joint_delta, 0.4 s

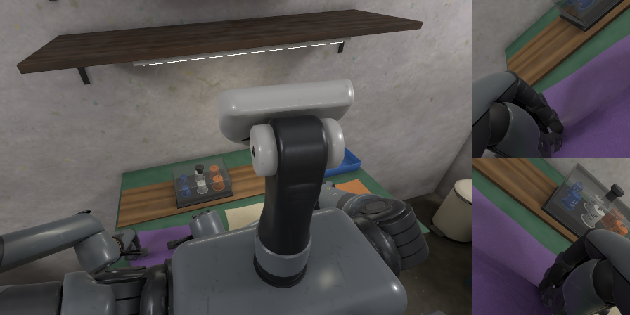R joints 54 20 -84 124 16 -107 103, 378 101 38, 3 1 -100, 100 0 3, 0, tips 18 46 121, 24 54 124, 6 54 123, -14 43 56. L joints 36 121 -62 142 -133 30 -108, 376 306 39, 3 -1 -100, -100 0 -3, 0, tips 17 -43 121, 24 -57 124, 6 -54 122, -14 -43 57. Torso joints 586. Base. Camera -110 88 715, 78 -18 -61, -25 -97 -4

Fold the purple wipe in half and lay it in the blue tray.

R513498530515523477487500t502517492i499488495m500490495r500500500 L505538525499587482440500t503482492i499513495m500508496r500500500
